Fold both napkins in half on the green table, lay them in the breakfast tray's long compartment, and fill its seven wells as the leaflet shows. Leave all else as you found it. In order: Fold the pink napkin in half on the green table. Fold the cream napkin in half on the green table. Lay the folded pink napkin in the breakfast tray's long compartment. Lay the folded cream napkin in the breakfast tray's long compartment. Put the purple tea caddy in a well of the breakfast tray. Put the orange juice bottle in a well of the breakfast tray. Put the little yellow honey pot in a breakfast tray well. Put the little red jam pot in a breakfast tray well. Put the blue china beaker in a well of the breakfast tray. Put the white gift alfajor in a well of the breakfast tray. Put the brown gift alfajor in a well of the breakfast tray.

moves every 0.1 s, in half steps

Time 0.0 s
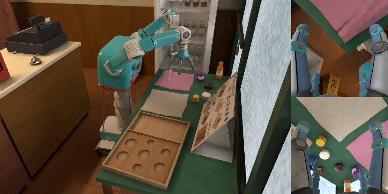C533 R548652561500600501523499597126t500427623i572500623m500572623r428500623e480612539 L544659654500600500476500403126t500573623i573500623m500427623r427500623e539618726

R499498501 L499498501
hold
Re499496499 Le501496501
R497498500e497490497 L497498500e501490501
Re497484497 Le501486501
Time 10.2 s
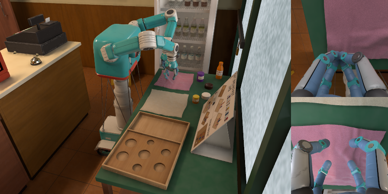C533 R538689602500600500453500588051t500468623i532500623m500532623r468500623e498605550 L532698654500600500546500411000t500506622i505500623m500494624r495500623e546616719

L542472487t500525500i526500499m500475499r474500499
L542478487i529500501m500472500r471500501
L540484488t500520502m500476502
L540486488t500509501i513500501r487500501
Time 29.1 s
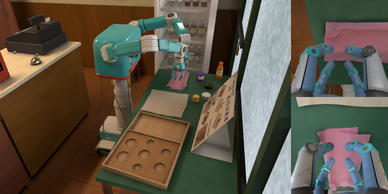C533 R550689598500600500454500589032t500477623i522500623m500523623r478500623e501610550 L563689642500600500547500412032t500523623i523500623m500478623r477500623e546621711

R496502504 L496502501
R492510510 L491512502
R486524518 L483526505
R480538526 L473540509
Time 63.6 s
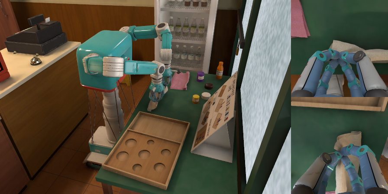C533 R512691529500600500455500589000t500500623i512500619m500512623r489500619e459612485 L527690573500600500545500411003t500507621i508500622m500490621r496500622e525623645

R545546484 L543548485
R543546485 L545544487
R543538485 L545538487
R543528485 L543530485
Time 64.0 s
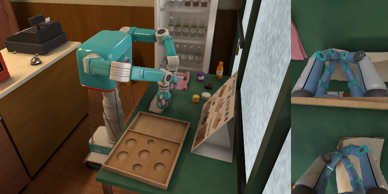C533 R522701526500600500455500589000t500500623i512500619m500512623r489500619e466620488 L537701570500600500545500411003t500507621i508500622m500490621r496500622e524632640

R535516488e522512515 L535516488
R525506491 L523508493
R512500495 L510500496
R501498499 L501498499
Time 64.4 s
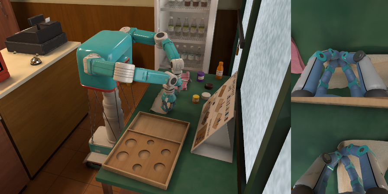C533 R528704524500600500455500589000t500500623i512500619m500512623r489500619e470622490 L542704568500600500545500411003t500507622i508500622m500490621r496500622e522636636

hold
hold
hold
hold
R504498499 L504496499
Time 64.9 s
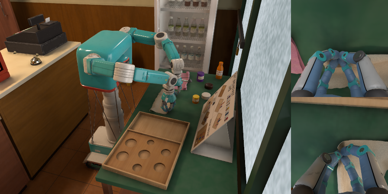C533 R528704524500600500455500589000t500500623i512500619m500512623r489500619e470622490 L543704568500600500545500411003t500507622i508500622m500490621r496500622e522636636

R513498496 L513498496
R523498493 L522498491
R529496490 L526498490
R525496491 L525498491
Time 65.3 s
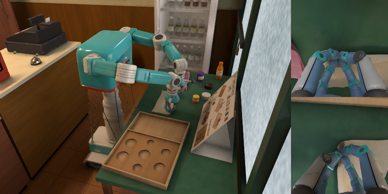C533 R533704522500600500455500589000t500500623i512500619m500512623r489500619e472623492 L548704566500600500545500411003t500507622i508500622m500490621r496500622e519638633

R517498495 L517498495
L507498499500500500500
R501496499
hold
L499496499
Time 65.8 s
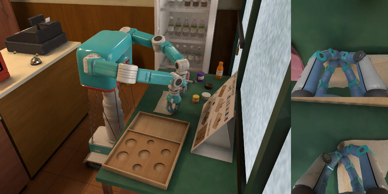C533 R535704522500600500455500589000t500500623i512500619m500512623r489500619e473624493 L550704566500600500545500411003t500507622i508500622m500490621r496500622e517639630

hold
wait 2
Lm500511494r514500491
Rt500504496i497500499m500489494r502500499 Lt500498498i492500495m500506497r507500495
Rt500489500i504500502m500501498r494500502 L499496501t500508500i505500499m500495500r493500499
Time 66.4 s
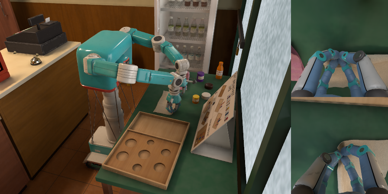C533 R535704522500600500455500589000t500499623i512500619m500512623r489500619e473624493 L550704566500600500545500411004t500507622i508500622m500490621r496500622e517639630

Rt500481501i510500504m500510501r489500504 Lt500514501i513500501m500488502r483500501
Rt500478501i510500504m500513502r489500504 Lt500513502i515500502m500487503r482500502
Rt500486500i507500502m500510502 Li511500502m500490502r487500502
Rt500494499 Lm500496501
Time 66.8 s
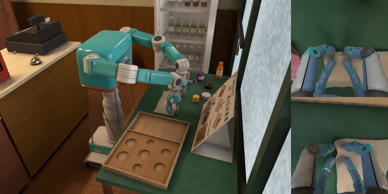C533 R535704522500600500455500589030t500478623i522500623m500521623r478500623e473624493 L550703566500600500545500411029t500521623i521500623m500479623r480500623e517639630

Rt500499500r499500500
hold
R499496501
hold
R499494501 L499494501
R497490500 L499490501
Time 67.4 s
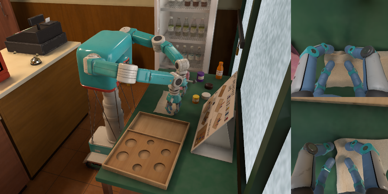C533 R535704522500600500455500589032t500477623i523500623m500523624r478500623e473624493 L550703566500600500545500411031t500522624i523500623m500477623r478500623e517639630

R497482500 L499482501
R499472501 L499472501
R501452504500502500500 L501452504500502500500
R506438513t500496500i504500500m500504500r496500500 L508434512500504500500t500504500i503500500m500497500r496500500
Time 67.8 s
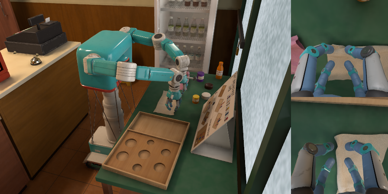C533 R536696522500600500456500590033t500477623i523500623m500523624r477500623e472622493 L550696566500600500545500410032t500523624i523500623m500477623r477500623e518635631

R522448545500506500500t500489500i511500500m500511500r488500500e523478531 L526436538499506501500t500512500i511500500m500488500r488500500
R537472577500510500500i511500500e545488556 L546450566499510501500i511500500
R548488594500510500500e555500569 L561466582500510500500
R548496597500510500500e554510575 L561472585501510501500
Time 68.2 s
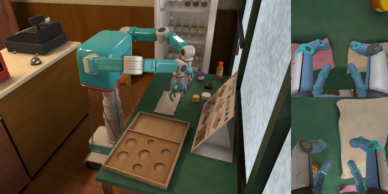C533 R544691539500600500462500592053t500466623i533500623m500533624r467500623e480619503 L561686580500600500538500408054t500534624i533500623m500466623r466500623e525628642

R546498596500512500500e551516580 L558472585501512501500
R546500596499510499500e548520586 L558474582500512500500
R542498586499508499500e538520581 L554476575500510500500
R535498571501508499500e530518572 L544480563500508500500
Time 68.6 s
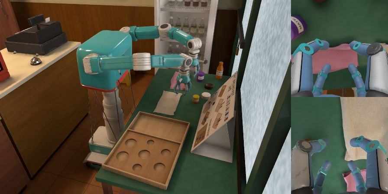C533 R552692556500600500468500595054t500466623i534500623m500534624r466500623e490623521 L572682596499600500532500405055t500534624i534500623m500466623r466500623e530626655

R523496549501506499500e519510553 L529484544
R513498529 L518490526500502500500
R505498512 L508494512
hold
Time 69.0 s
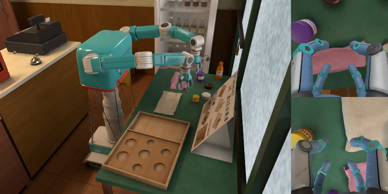C533 R556692564500600500470500595054t500466623i534500623m500534624r466500623e493624529 L577680602499600500529500404055t500534624i534500623m500466623r466500623e531625658

R499496501
hold
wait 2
B496500504
B485500516
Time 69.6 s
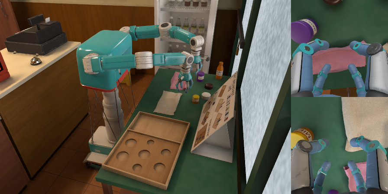C533 R556692564500600500470500595054t500466623i534500623m500534624r466500623e492624529 L576680602499600500530500404055t500534624i534500623m500466623r466500623e530625659

B470499532
R493492507 L493490507 B457499546
B449500555
B446501562
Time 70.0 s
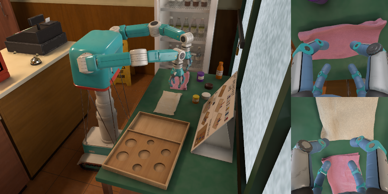C533 R545691578500600500462500592054t500466623i534500623m500534624r466500623e484624540 L563680618499600500538500407055t500534624i534500623m500466623r466500623e508625672

L499500501 B450502564
R500498500 B459504560
L503500500 B471505553
hold
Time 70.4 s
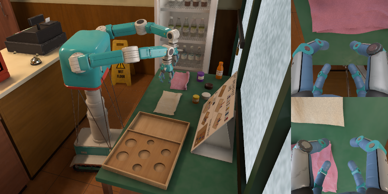C533 R528691596500600500451500587054t500466623i534500623m500534624r466500623e474625550 L540680638499600500548500412055t500534624i534500623m500466623r466500623e485625684

B506507527
L506502500500500500500 B524508507
R504502496 L504502496 B539507484
R503500492500502500500 B549505469
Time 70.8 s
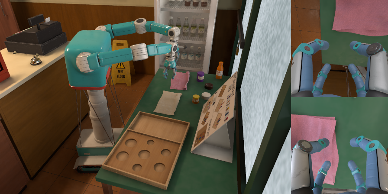C533 R539692608500600500444500583054t500466623i534500623m500534624r466500623e488625556 L548680651500600499555500417055t500534624i534500623m500466623r466500623e488625691

L500496494 B553504465
R497496500 B551503466
B544502470
B532501474
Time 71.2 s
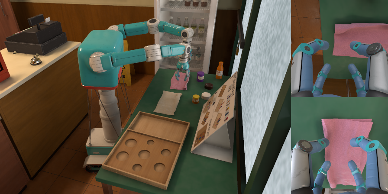C533 R557692602500600500448500585054t500466623i534500623m500534624r466500623e506624552 L568680645499600500552500415055t500534624i534500623m500466623r466500623e511625687

B517501481
hold
R494494503 L494494503
hold
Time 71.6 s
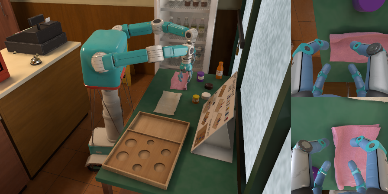C533 R562691597500600500451500587054t500466623i534500623m500534624r466500623e508624550 L574680639500600500549500413055t500534624i534500623m500466623r466500623e517625685

hold
hold
hold
hold
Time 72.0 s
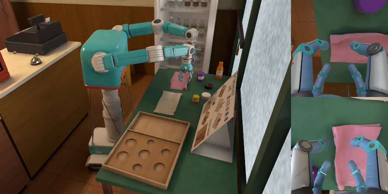C533 R562692597500600500451500587054t500466623i534500623m500534624r466500623e508624550 L574680639500600500549500413055t500534624i534500623m500466623r466500623e518625685

hold
Rt500504500i496500500m500496500r504500500 B500500500
R492498494t500511500i488500500m500489500r512500500
R482500486t500504499i494500499m500494499r505500499
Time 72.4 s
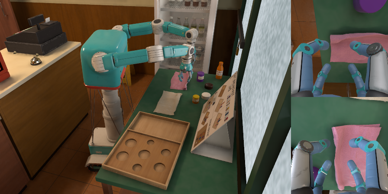C533 R562692597500600500451500587046t500471623i531500623m500530624r469500623e508624549 L575680639500600500549500413055t500534624i534500623m500466623r466500623e518625684

R469502472t500502500i498500500r502500500
R457504458t500501500i498500500m500498500r502500500
R445506448t500507499i492500498m500492498r508500498
R438506443500502500500t500502500i498500500m500498500r502500500
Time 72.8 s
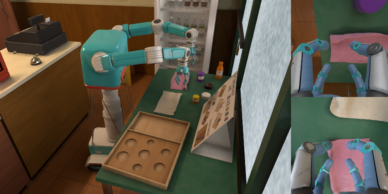C533 R555693590501600500451500587039t500474623i527500623m500526623r473500623e506621536 L575680639499600500549500413055t500534624i534500623m500466623r466500623e518625684

R436506442t500502499i497500499m500497499r503500499
R438508443t500506498i492500497m500492497r508500497
R442514448t500501500i499500500m500499500r501500500
R449520452500502503500t500504499i494500498m500495498r505500498
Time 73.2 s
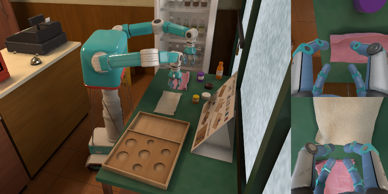C533 R541696576501600500452500588026t500480622i519500621m500519621r480500621e500618520 L575680639499600500549500413055t500534624i534500623m500466623r466500623e518625684

R461530465t500498501i503500502m500504502r497500502
R477536480t500498501i503500502
R490534492
R497528497
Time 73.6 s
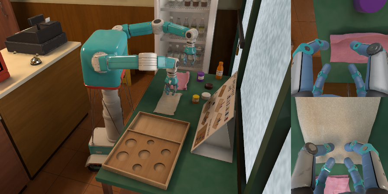C533 R535703571500600500453500588031t500478623i522500623m500522623r478500623e498621515 L575680639500600500549500413055t500534624i534500623m500466623r466500623e518625684

R497516500
hold
R499500501
R499500501
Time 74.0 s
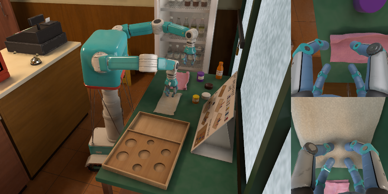C533 R535706571500600500453500588031t500478623i522500623m500522623r478500623e499622515 L575680639500600500549500413055t500534624i534500623m500466623r466500623e518625684

hold
hold
R501500499i501500500
R509500498r499500501
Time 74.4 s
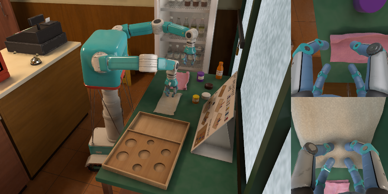C533 R535706571500600500453500588031t500478623i522500623m500522623r478500623e499622515 L575680639500600500549500413055t500534624i534500623m500466623r466500623e518625684

R516500494m500501501
R520500493r498500501
R523500493
R525500491499498499500
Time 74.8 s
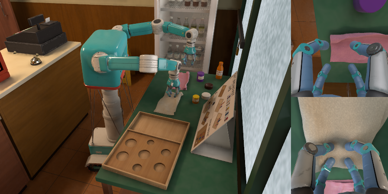C533 R540706569500600500453500588032t500478623i523500623m500523623r478500623e499623516 L574680639500600500549500413055t500534624i534500623m500466623r466500623e518625684

R522500491r497500501
R520500493
R514500495500500500500
hold
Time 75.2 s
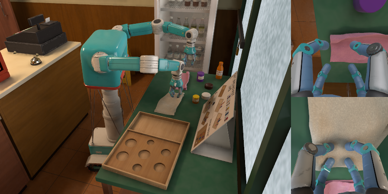C533 R544706568500600500452500588032t500478623i523500623m500523623r477500623e500625517 L574680639500600500549500413055t500534624i534500623m500466623r466500623e518625684

hold
hold
R500490500
R500478500t500495500i504500500m500504500r494500500
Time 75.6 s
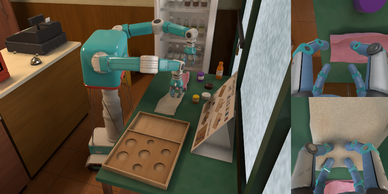C533 R544706568500600500452500588032t500478623i523500623m500523623r477500623e500625516 L574680639500600500549500413055t500534624i534500623m500466623r466500623e518625684

R500464500499502499500t500488500i511500500m500512500r488500500
R499452501m500511499r490500499
R506444513m500507500
R518446529500498500500m500503500r498500500
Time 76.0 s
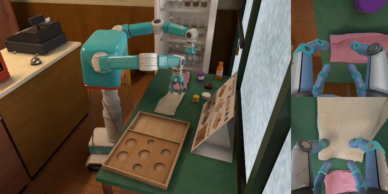C533 R545696569501600500453501588054t500466623i533500623m500533623r467500623e499620517 L574680639500600500549500413055t500534624i534500623m500466623r466500623e518625684

R534464550
R544486563500498500500i501500500e529508568
R546496569e531510582
R546496569500498500500
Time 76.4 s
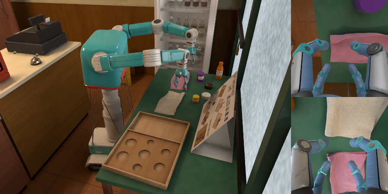C533 R553692582500600500452500588055t500466623i534500623m500534623r466500623e504621530 L575680639500600500549500413055t500534624i534500623m500466623r466500623e518625684

R545494565
R538496557
R526496541
R516496526500498497500
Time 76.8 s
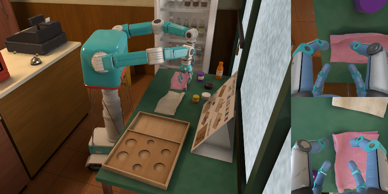C533 R562692594500600500451500587055t500466623i534500623m500534623r466500623e508625546 L575680639500600500549500413055t500534624i534500623m500466623r466500623e518625684

R507496510
hold
R499498499500500500500
hold
hold
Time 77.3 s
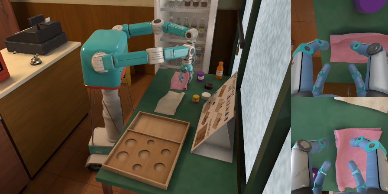C533 R563692595500600500450500587055t500466623i534500623m500534623r466500623e508626548 L575680639500600500549500413055t500534624i534500623m500466623r466500623e518625684

L497498500
R497504500 L497508500
R499512499500500503500 L497522500501500501500
R500522500501500504500 L499542499
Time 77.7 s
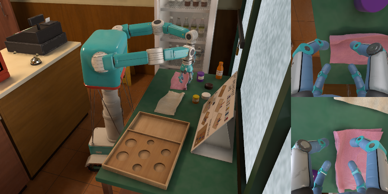C533 R563694595499600500450500587055t500466623i534500623m500534623r466500623e508627548 L574684639499600500549501413055t500534624i534500623m500466623r466500623e518626684

R499528501503500506500 L497558497501498504500
R497532500501500504500 L497566497
R497532500500500503500 L497558497503498503500
R497530500 L497548500
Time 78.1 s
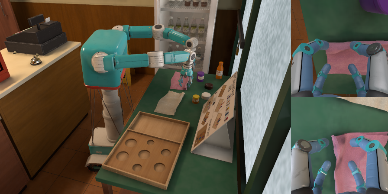C533 R562701595496600501450498587055t500466623i534500623m500534623r466500623e509632550 L574696638496600501550503413055t500534624i534500623m500466623r466500623e518634681

R499528501 L497542500
R499524501 L499536501
R499516499 L497526500
R499508499 L497514500
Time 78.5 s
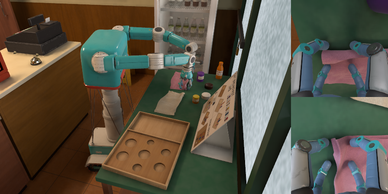C533 R563706595496600501450497587055t500466623i534500623m500534623r466500623e509636550 L574705638496600501550503413055t500534624i534500623m500466623r466500623e518639680

L500504500
Rr499500500 L500502500
R497502497
hold
hold
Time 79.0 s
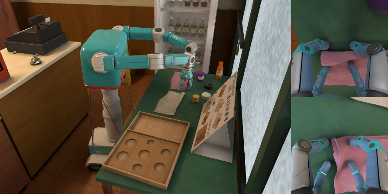C533 R562706595497600501450497587055t500466623i534500623m500534623r466500623e509636550 L574705638496600501550503413055t500534623i534500623m500466623r466500623e518640680

R499500499r499500501 Lt500501500
Rt500504500i496500500m500496500r503500501 Lt500495500i496500500m500505500r505500500
Ri495500500m500495500r504500501 Li495500500m500506500
Rt500504500i495500500m500495500r505500500 L499500501t500494500i495500500r505500500
Rt500504500i495500500m500495500r505500500 Lt500494500i495500500m500506500r505500500
